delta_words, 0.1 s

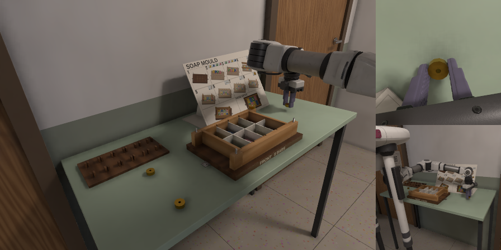R 447 411 1011, 1 100 1, 34 0 -94, 27. Base. Camera 445, -3 44 90, 100 7 0

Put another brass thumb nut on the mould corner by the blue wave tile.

R left 3 up 52 near 9 ccw 6 close 14 B500500500
